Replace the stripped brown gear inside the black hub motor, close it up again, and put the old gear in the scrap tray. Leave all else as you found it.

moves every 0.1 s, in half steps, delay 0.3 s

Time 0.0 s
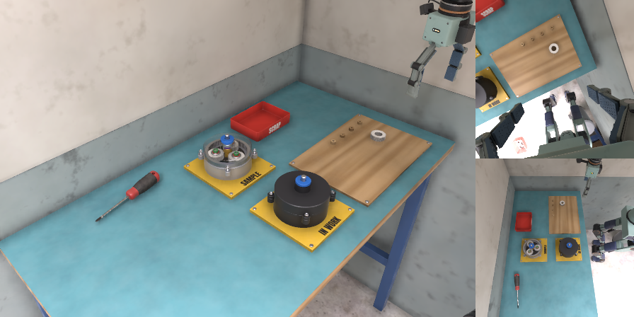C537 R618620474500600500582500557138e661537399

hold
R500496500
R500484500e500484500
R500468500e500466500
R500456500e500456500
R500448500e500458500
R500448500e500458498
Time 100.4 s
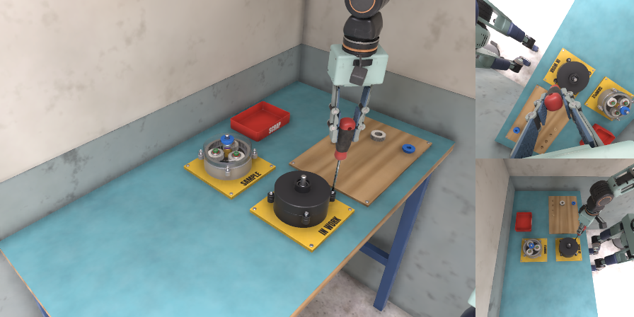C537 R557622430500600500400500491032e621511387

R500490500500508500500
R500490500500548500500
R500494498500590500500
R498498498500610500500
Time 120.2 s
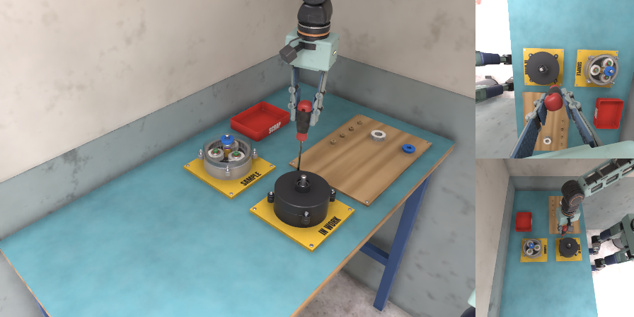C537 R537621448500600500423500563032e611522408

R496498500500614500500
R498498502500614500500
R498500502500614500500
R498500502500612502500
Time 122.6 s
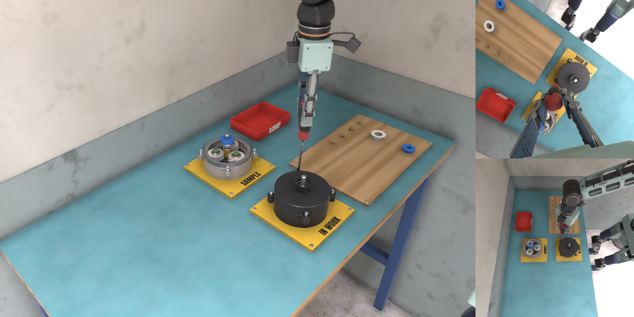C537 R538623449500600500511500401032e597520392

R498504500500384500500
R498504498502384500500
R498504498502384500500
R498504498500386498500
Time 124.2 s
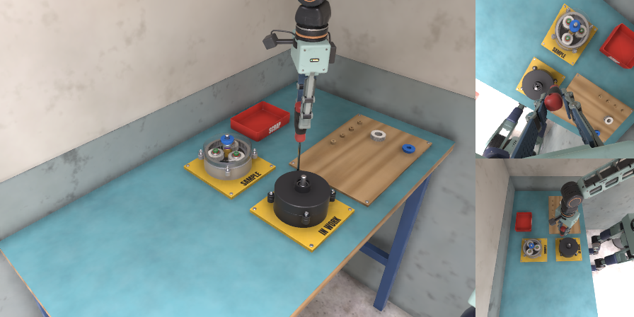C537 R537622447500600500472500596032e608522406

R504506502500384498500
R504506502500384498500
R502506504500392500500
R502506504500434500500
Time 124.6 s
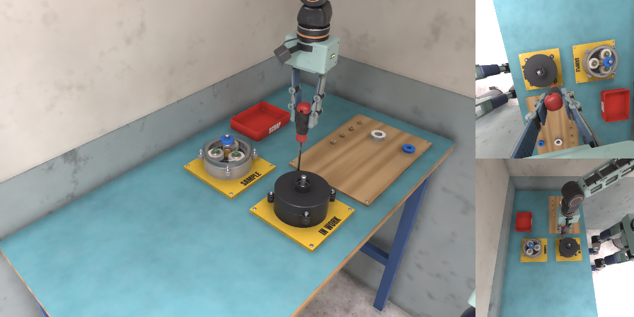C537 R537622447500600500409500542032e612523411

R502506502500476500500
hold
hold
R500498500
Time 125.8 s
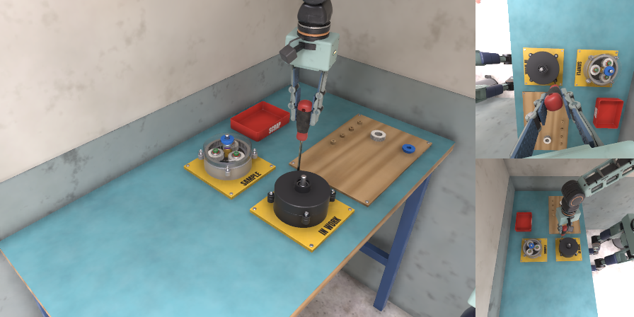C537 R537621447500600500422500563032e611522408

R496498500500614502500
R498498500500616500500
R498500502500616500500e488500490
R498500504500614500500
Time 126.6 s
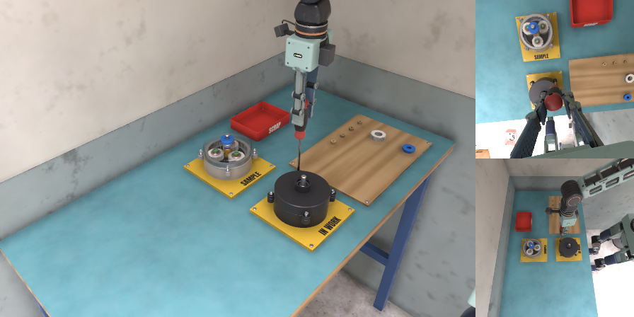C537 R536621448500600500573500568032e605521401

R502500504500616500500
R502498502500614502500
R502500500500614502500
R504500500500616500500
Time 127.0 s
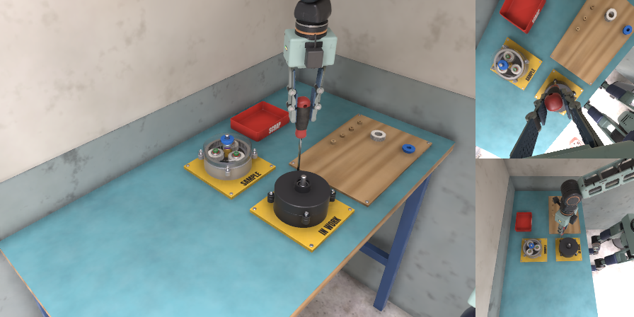C537 R537621449500600500599500488032e602520397

R504500502500614500500
R504500500500612500500
R504500498500606500500
R502500498500566500500
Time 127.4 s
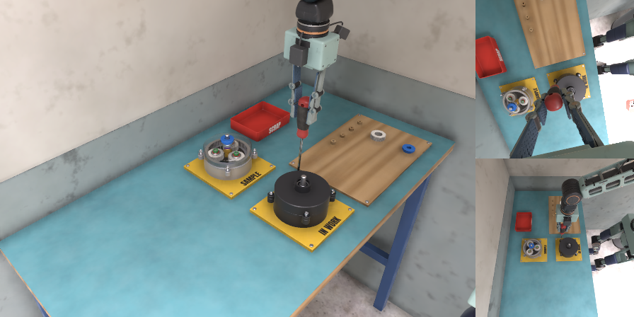C537 R537621449500600500557500418032e599520394

R500500500
R500502502500504500500
R500504500
R500508500
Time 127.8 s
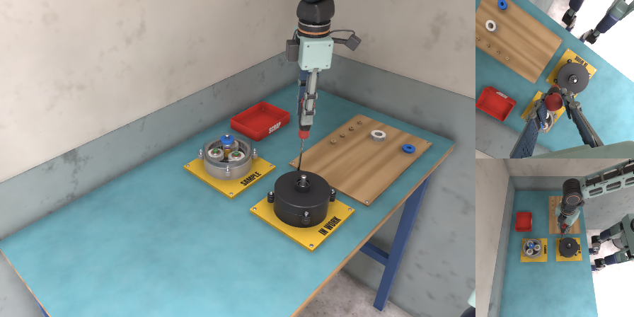C537 R538621449500600500509500400032e598520392

R500510500500492500500
R498508500500452500500
R498504502500410500500
R498504502500390500500
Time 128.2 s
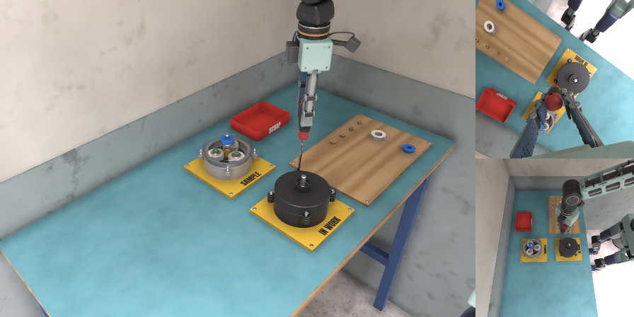C537 R538623449500600500511500401032e597520392

R498504500500386500500
R496504498502386500500e516500522
R496504498502384500500
R498504500500382500500
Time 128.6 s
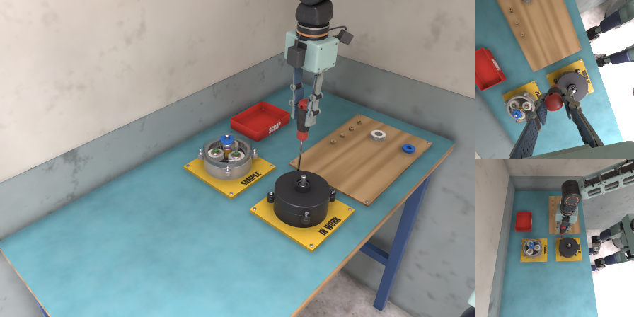C537 R537623449500600500575500434032e599520395

R498504500500386500500
R498504498500386500500
R500504496500384500500
R500504496500384500500
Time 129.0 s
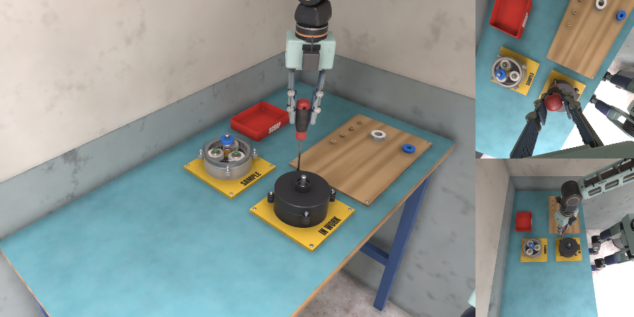C537 R537622449500600500599500514032e602521399

R500504498500384500500
R502504498500384498500
R502506498500382498500
R504506498500386500500
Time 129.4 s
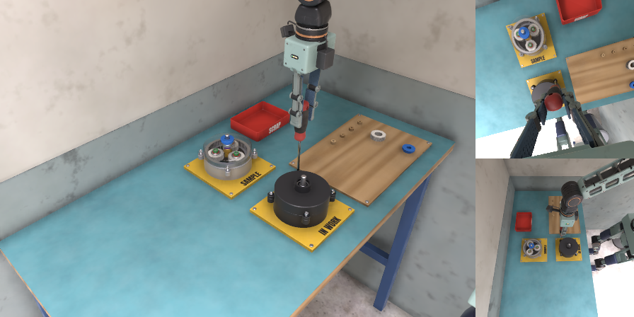C537 R536622448500600500555500584032e605521402

R504506500500386500500
R504506500500384498500e518508526
R504506500500382498500
R504506502500384498500
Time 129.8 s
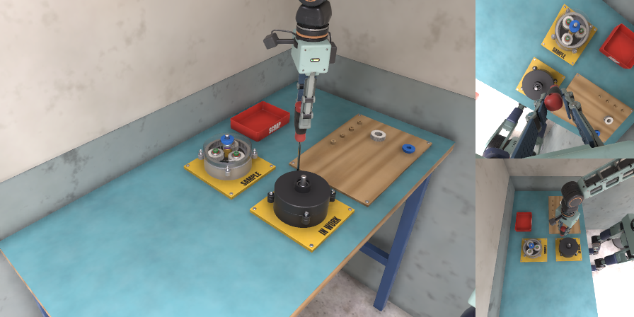C537 R537622447500600500473500596032e608521406

R504506504500384500500
R504506504500386498500
R502506504500392498500
R502506504500432500500
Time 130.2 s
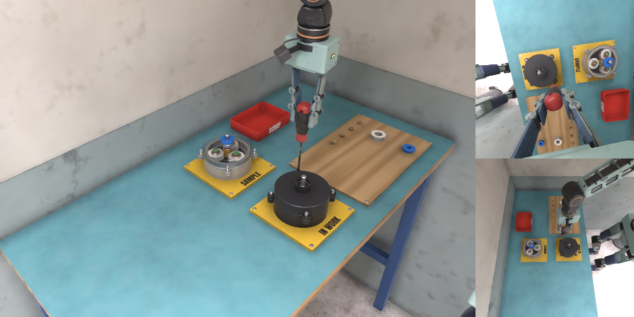C537 R537622447500600500409500542032e612523411

R502506502500472500500
hold
hold
R500498502
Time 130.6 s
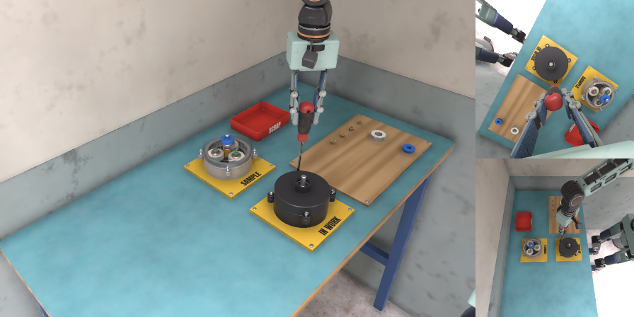C537 R538622448500600500400500492032e614525414

R500492502500508500500
R500490500500548500500
R498494498502590500500
R496496496502610500500
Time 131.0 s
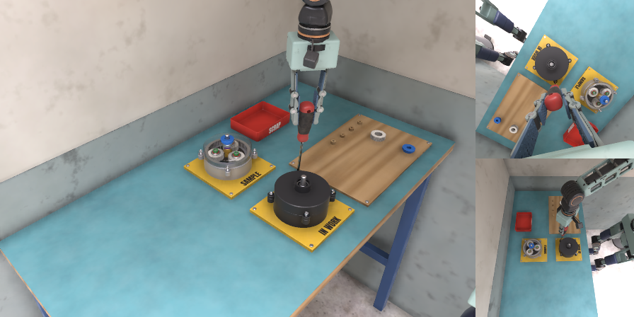C537 R538622448500600499400500494032e614525414

R496498498500612500500
R498498500500614500500e486496484
R498500500500612500500
R496500500500614500500
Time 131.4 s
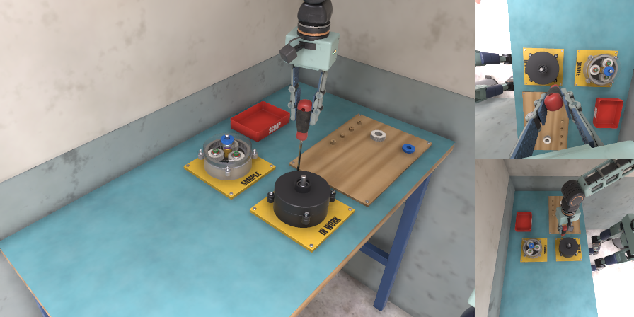C537 R537621448500600500423500564032e611522408

R496498500500614502500
R498500502500616502500
R498500502500614500500
R498500502500616500500
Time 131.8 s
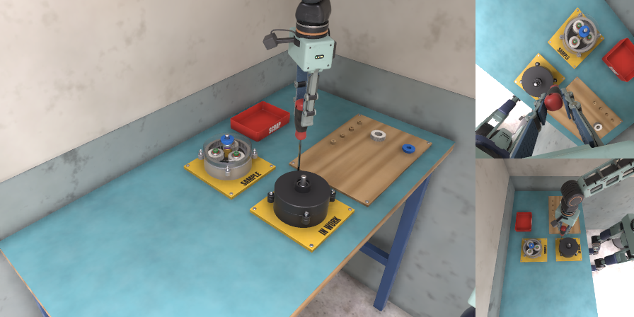C537 R537621448500600500497500600032e608521405

R498498504500614500500
R502498504500612502500
R502500504500616502500
R502500502500616500500
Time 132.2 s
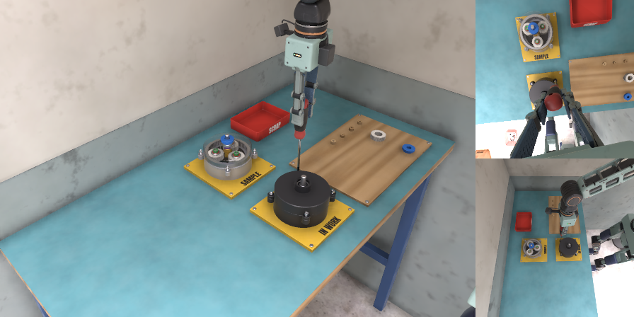C537 R536621448500600500573500568032e604521401

R502500502500614500500
R502500502500614500500
R504498502500614502500
R504498500500616502500
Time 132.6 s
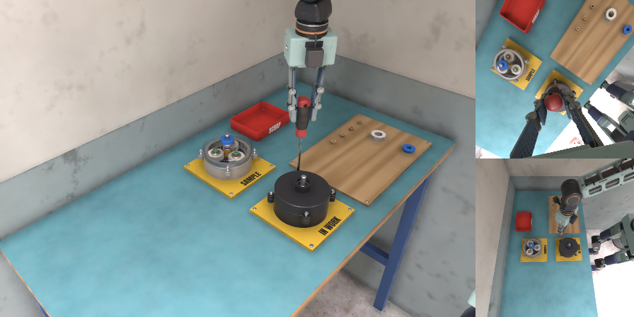C537 R537621449500600500599500488032e602520397

R504500500500612500500
R504500500500614500500e492500490
R502500498500608500500
R502500498500566500500
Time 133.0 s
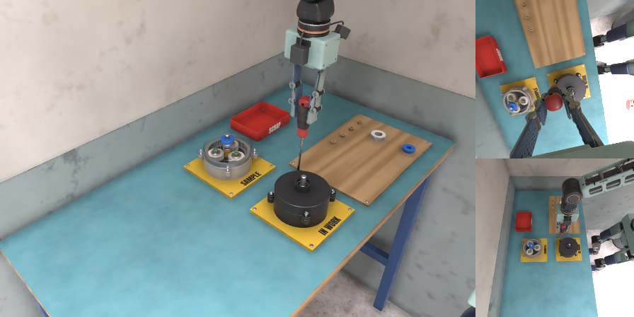C537 R538621449500600500557500418032e599520394

R502500500500524500500
R500502500
R500504500
R500508500
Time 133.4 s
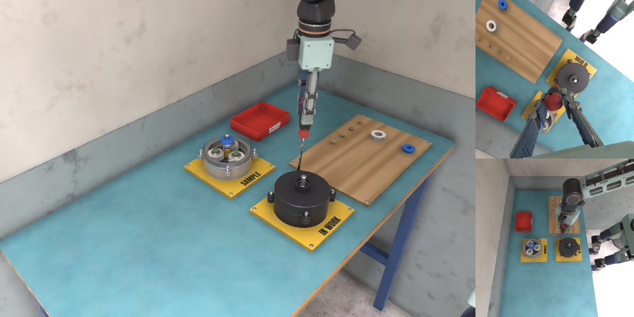C537 R538621449500600500509500400032e598520392

R500510500500492500500
R498508502500452500500
R498504502500410500500
R496504502500390498500
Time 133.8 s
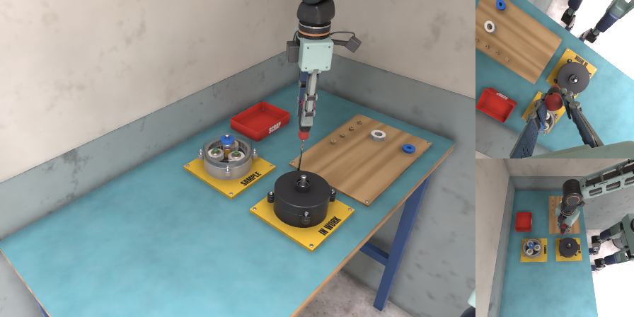C537 R538622449500600500511500401032e598520393

R496504500502386500500
R498504500502382500500
R498504500500384500500
R498504500500386498500
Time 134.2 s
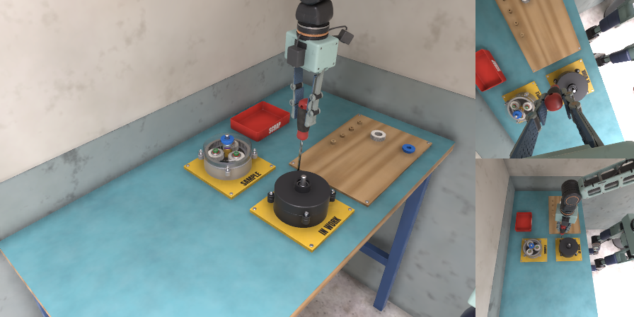C537 R537622449500600500575500434032e600520396

R498504498500384500500
R498504498500384500500
R498504498500384500500e516504522
R500504498500384498500
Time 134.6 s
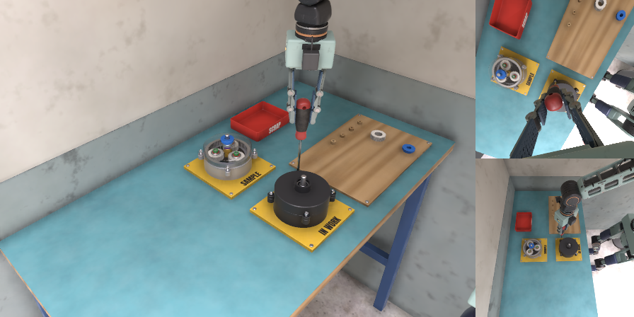C537 R537622449500600500599500513032e602521399

R500504498500382500500
R502504498500386500500
R502504498500386500500
R502506498500384500500
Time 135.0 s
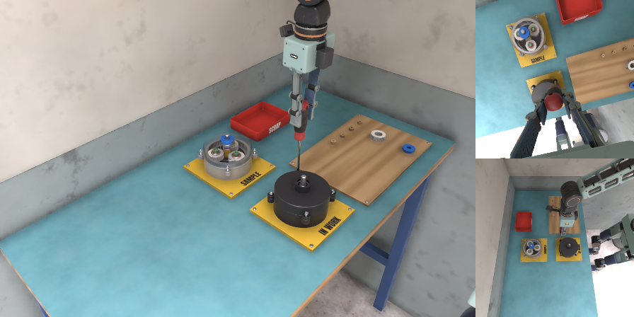C537 R536622448500600500554500584032e605521403

R504506498500384500500
R504506500502382500500
R504506500502384498500e520508526
R504506502500386498500
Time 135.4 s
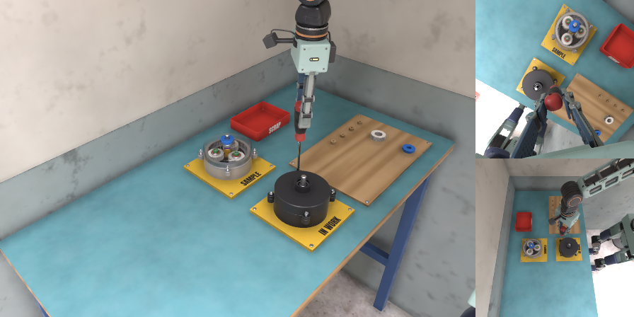C537 R537622448500600500472500596032e609522406

R504506504500384500500
R504506504500384500500
R502506504500394498500
R502506504500432498500
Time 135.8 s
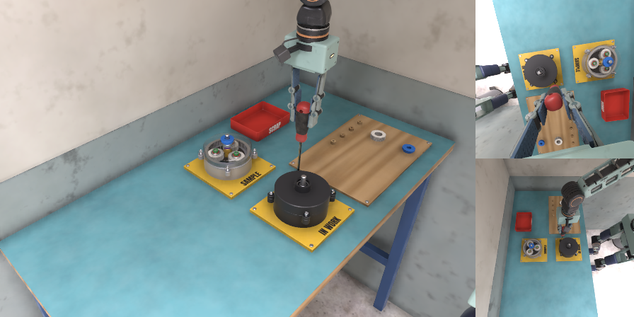C537 R537622447500600500409500541032e613524412

R502506502500474500500
hold
hold
R500498502
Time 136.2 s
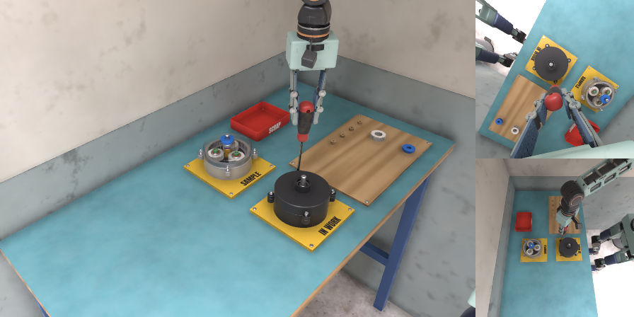C537 R538622448500600500400500492032e615525415

R500492502500508500500
R500490500500548500500
R498494498502590500500
R496498498502608500500
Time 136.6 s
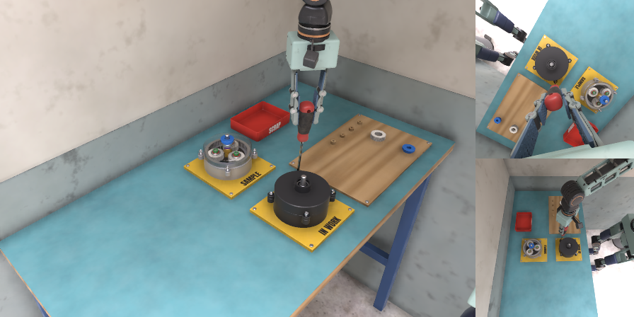C537 R538622448500600500400500494032e615525415

R496498498500614500500
R496498500500616500500
R496498500500614500500
R496500500500612502500
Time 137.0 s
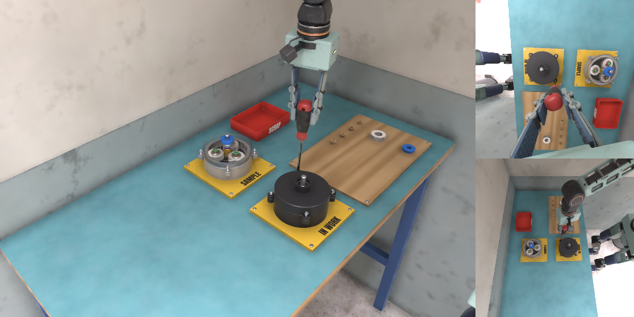C537 R537621448500600500422500563032e611523409

R498498502500616502500
R498498502500616500500
R498500502500614500500
R498500502500612500500e490498490
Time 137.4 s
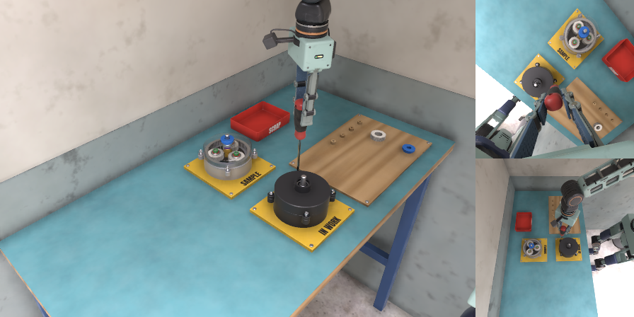C537 R537621448500600500497500600032e608521405

R500500504500616502500
R500500504500614502500
R502500504500614500500
R502498502500612500500
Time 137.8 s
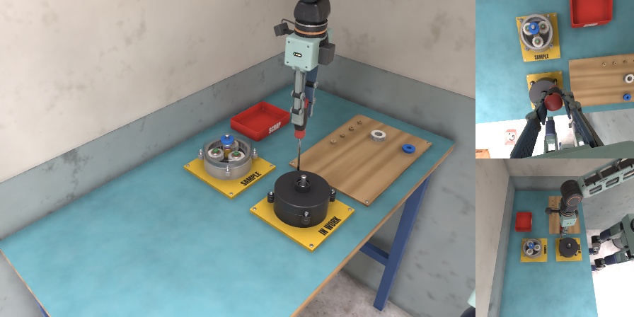C537 R536621448500600500574500567032e605521402

R504498502500614500500
R504498502500614500500
R504500502500616502500
R504500500500614502500
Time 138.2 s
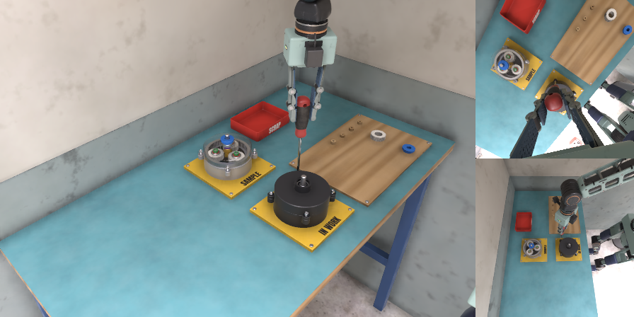C537 R537621449500600500599500489032e602520398

R504500500500616500500
R504500500500614500500
R504500498500606500500
R502500498500566500500
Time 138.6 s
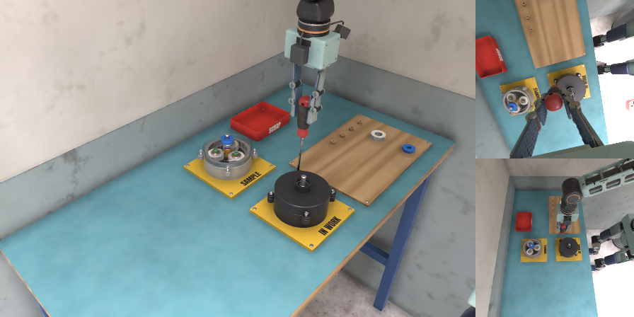C537 R538621449500600500556500417032e600520394

R502500500500524500500
R500502500
R500504500500500500500
R500508500
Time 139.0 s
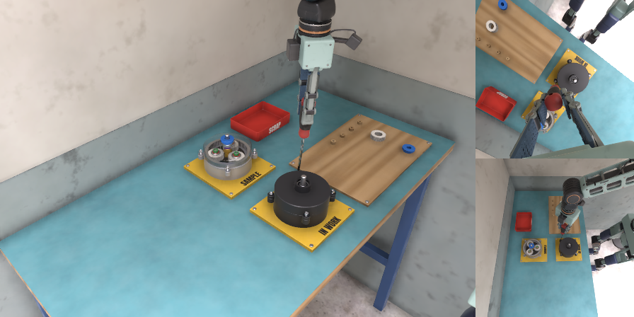C537 R538621449500600500509500400032e598520392

R500510500500492500500
R500508502500452500500
R498504502500408498500
R496504502500386498500
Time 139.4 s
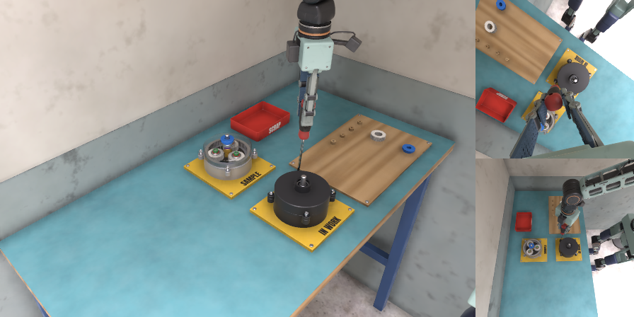C537 R538622449500600500511500401032e598520392

R496504502502382498500e514502524
R498504500502384500500
R498504500500384500500
R496504500500382500500
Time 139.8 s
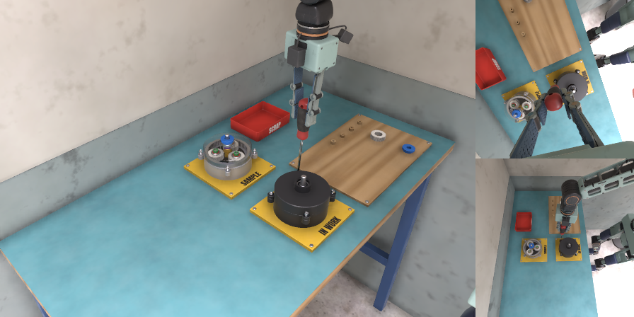C537 R537622449500600500576500436032e600520396

R496504498500380498500
R498504498500380500500
R500504498500382500500
R500504498500382500500
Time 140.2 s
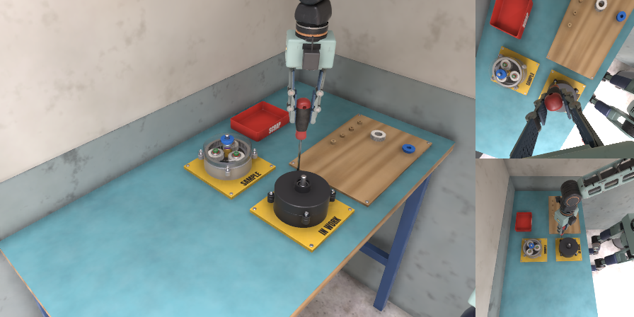C537 R536622449500600500599500516032e603521400

R500504496500382498500
R500504496500382498500
R502504498500382500500
R504504498500384500500e520506524
